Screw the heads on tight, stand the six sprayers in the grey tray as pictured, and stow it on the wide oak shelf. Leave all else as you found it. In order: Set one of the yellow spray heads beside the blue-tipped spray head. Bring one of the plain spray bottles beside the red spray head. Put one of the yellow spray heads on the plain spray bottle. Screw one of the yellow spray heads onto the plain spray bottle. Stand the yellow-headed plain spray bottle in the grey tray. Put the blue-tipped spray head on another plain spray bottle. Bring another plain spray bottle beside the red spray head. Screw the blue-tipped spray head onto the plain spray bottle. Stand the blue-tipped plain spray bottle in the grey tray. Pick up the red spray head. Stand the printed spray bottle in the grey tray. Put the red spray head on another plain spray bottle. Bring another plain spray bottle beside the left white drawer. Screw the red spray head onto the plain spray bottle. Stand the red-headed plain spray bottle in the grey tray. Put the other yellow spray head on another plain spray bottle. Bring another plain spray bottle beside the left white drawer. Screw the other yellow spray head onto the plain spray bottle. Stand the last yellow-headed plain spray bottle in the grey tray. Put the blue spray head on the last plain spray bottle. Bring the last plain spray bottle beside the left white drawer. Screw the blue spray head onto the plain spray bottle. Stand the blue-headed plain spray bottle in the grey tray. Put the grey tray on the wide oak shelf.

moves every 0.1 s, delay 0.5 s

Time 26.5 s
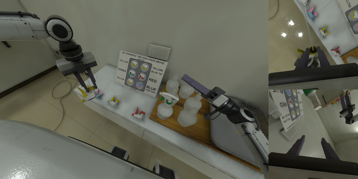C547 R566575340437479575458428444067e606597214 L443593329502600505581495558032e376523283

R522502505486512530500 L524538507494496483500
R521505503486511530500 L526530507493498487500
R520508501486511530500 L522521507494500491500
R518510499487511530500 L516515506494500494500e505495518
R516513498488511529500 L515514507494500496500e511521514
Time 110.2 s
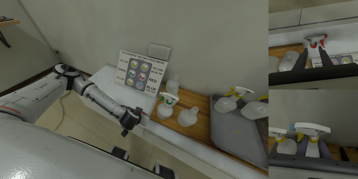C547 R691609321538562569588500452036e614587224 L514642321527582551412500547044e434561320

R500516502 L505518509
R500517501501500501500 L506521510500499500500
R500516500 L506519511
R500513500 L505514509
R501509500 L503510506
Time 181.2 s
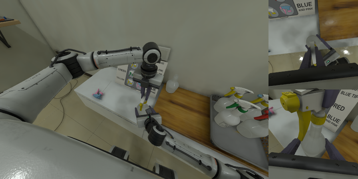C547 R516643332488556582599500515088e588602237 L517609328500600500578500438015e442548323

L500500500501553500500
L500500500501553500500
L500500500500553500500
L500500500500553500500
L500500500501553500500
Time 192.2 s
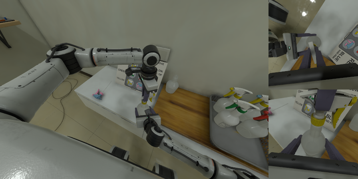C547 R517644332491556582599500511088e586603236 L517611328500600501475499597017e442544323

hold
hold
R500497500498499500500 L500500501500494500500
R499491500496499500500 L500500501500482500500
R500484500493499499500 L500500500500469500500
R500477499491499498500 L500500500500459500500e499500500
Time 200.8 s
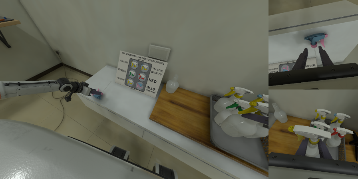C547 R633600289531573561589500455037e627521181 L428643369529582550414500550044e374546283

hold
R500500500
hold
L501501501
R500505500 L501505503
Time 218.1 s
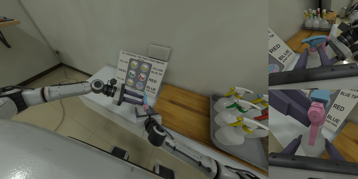C547 R517642332488556582599500514088e588603235 L512614329590543496497497400039e387564294

L498494497502494510500
L499494499498491511500
L500493500494486512500
L501492501489481512500
L502491501484477511500
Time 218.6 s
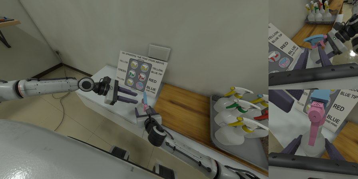C547 R517643332488556582599500514088e587603235 L505609327582557510504512401039e382553293

L504491501481474510500
L505493501480471509500
L505494502480470509500e538495529
L505494502480470508500
L506494501481470508500
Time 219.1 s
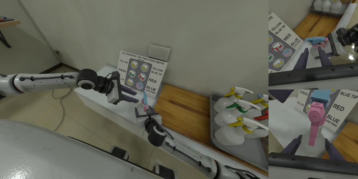C547 R517643332488556582599500514088e587603235 L505605327563574521527504404039e390553301

L507495501481469509500
L510496501482470510500
L512497500483471512500
L514500499486474514500
L516503500491480515500
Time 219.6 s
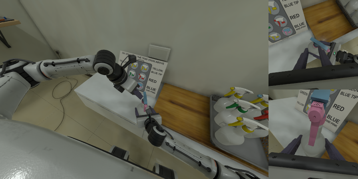C547 R517643332488556582599500514088e587603235 L508601328538591518574482436039e410551316

L513511500495486512500
L507520500498492507500
L503523501e505507499
L501518501e498506499
L500511500e499503500
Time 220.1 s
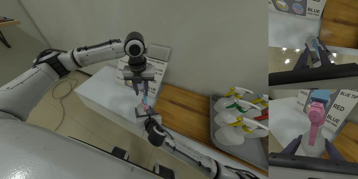C547 R517643332488556582599500514088e587603235 L514599328509600502599491488039e438548323

Le499502500
hold
hold
hold
L500500501501499500461
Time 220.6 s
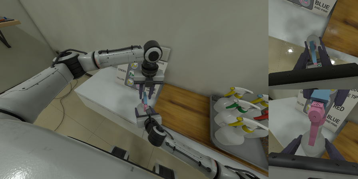C547 R517642332488556582599500514088e588603235 L517609328500600499600500498039e443550323

hold
hold
L499499500500502500500
L499499500500512500500
L500500500500525500500
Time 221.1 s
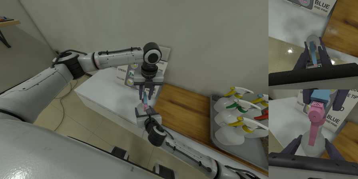C547 R517642332488556582599500514088e588603235 L517609328500600500600500499039e443550323

L500500500500538500500
L500500500500548500500
L500500500500552500500e501493501
L500500500500553501500
L500500500500553501500
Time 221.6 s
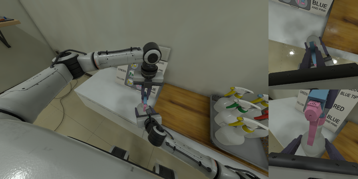C547 R517642332488556582599500514088e587603235 L517609328500600500598500480015e443550323

L500501500500553500500
L500500500500553500500
L500500500500553501500
L500500500500554501500e502493501
L500500500500554501500
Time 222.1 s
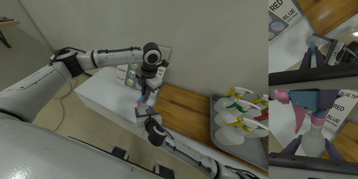C547 R516642332488556582599501514088e588603235 L517609328500600500540500408015e442548323

L500500500500553501500
L500500500500553501500
L500500500501553501500
L500500500501553501500e499496500
L499500501500553501500
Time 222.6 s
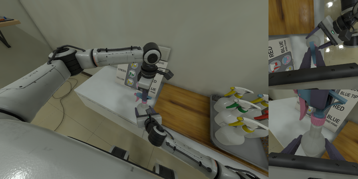C547 R516642332488556582599501514088e588603235 L517609328500600500443500418015e442546323

R500500500 L499501501500553501500
L500501501500553500500
L500500500501553500500e501494501
R500500500e502499502 L500500500501553501500
L500500500501552500500
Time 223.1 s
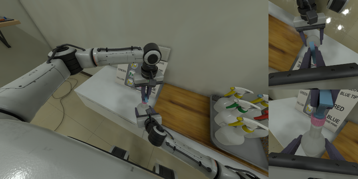C547 R516643332488556582599501514088e587603235 L517609328500600500400500505015e442545323

L500500501501543500500
L499501500500532500500
L500500500500518500500
hold
hold
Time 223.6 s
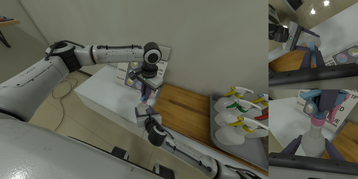C547 R517642332488556582599500514088e588602236 L517609328500600500450500587015e442543324

hold
R500500500500500500522
hold
hold
hold
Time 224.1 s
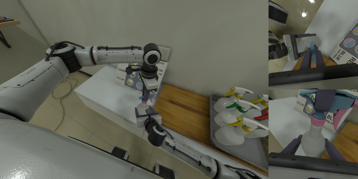C547 R517643332488556582599500514088e588602236 L517609328500600500478500598015e442543323

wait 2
L500500500500493500500
L500499500500481500500
L500498500500468500500
L500499500500455500500
L500500500500448500500
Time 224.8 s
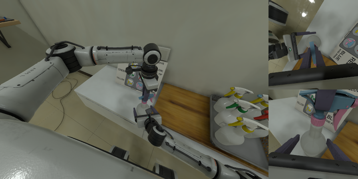C547 R517643332488556582599500514110e588602236 L517609328500600500478500598015e442543323

L500500500501446500500
L500500500501446500500e500500500
L500500500500446500500
L500499500500446499500
L500500500500445499500
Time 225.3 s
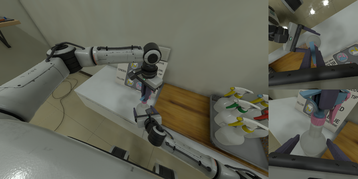C547 R517643332488556582599500514110e588602236 L517609328500600500422500563015e442544323

L500500500500445500500e500500500
L500500500500446500500
L500499500500446500500
L500500500500446500500
L500500500500446500500
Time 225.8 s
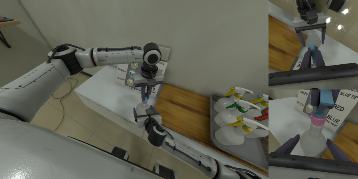C547 R517643332488556582599500514110e588602236 L517609328500600501406500465015e442546323

L500500500500445499500e499500500
L500500500500445499500
L500500500500446500500
L500500500499446500500
L500499500500446499500
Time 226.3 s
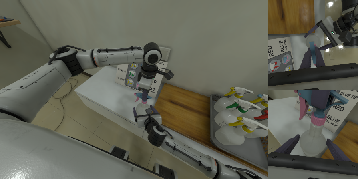C547 R517642332488556582599500514110e588602236 L517609328499600501482500402015e443547323

L499500500500446500500
L500500500500445500500e501501500
L501500500500445500500
L500500500500446499500
L500500500500446499500
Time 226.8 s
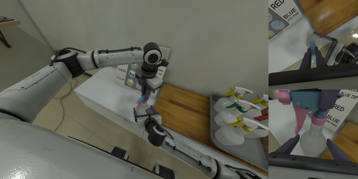C547 R517642332488556582599500514110e588602236 L517609328500600500575500434015e442549323

L500500500500446500500
L500500500500451500500e502501500
L500501500500461500500
L500501500500475499500
L500501500500489499500
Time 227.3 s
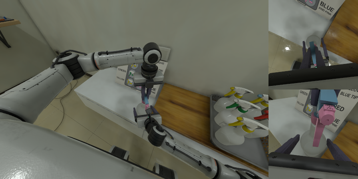C547 R517642332488556582599500514110e588602236 L517609328500600500595500531015e443551323

hold
hold
R500500500500500500472
hold
hold
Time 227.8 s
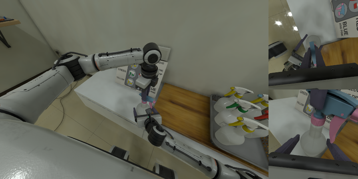C547 R517642332488556582599500514110e588602236 L517609328500600500560500580015e443552322

hold
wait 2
L501500500500502500500
L501500500500513500500
L500500499500526500500
L500500499500539500500
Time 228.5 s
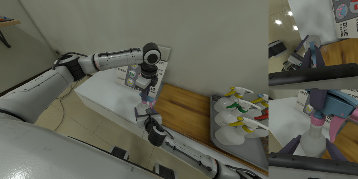C547 R517642332488556582599500514093e588602236 L517609328500600500560500580015e443552322

R500500500500500500493 L500500500500549500500
R500500500500500500504 L500500500500554500500e499494501
L500500500500555500500
L500500500499554500500
L500500500499554501500
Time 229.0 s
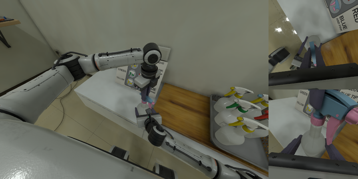C547 R517642332488556582599500514088e588602236 L517609328500600501585500553015e443552322

L501500500500555501500e501493501
L501500499500555500500
L500500499499555500500
L500500500499555501500
L500500500500554501500
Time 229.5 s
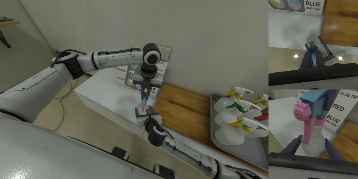C547 R517642332488556582599500514088e588602236 L517609328500600501589500455015e442550323

L500500499500554501500e500496500
L500500499499555501500
L500500500499555501500
L500501500499555501500e501494501
L500500500500555501500
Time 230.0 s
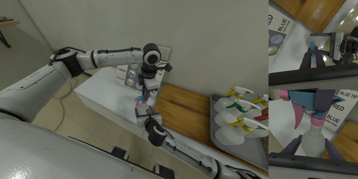C547 R517642332488556582599501514089e588602236 L517609328500600501507501400015e442548323

L500500500500554501500
L499500500500554501500
L499500500500555501500
L499500500500555501500
L500500500500555501500e500496500
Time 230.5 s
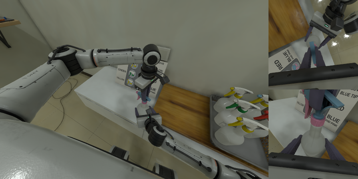C547 R517642332488556582599501514089e588602236 L517610328500600500417500444015e442545323

L500500500500552501500
L500500500500540501500
L500501500500528501500
L499500500500523501500
L499500500501522501500
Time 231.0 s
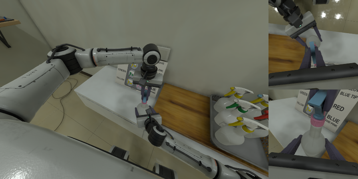C547 R517643332488556582599500514088e588602236 L517610328500600500410500543015e442545323

L499500500501522501500
L499500500500523501500
L500500500500518501500
R500500500500497500500 L500500500500512501500
L500500500500509500500
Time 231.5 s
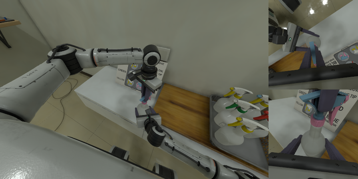C547 R517643332490556582599500512089e587603236 L517611328500600500445500583016e442545323

R499500500 L499500500500509500500
L499500499501510501500
L500500499501510501500
Le502494501
R500500500500500500500e500500500 L500500500500499500500e500500500
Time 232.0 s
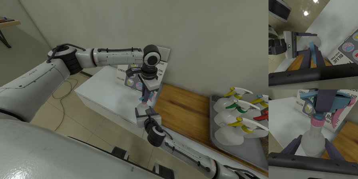C547 R517643332490556582599500512088e587603236 L517611328500600500468500595016e442545323

hold
hold
hold
L500500500500501500500
R500500500500500500518
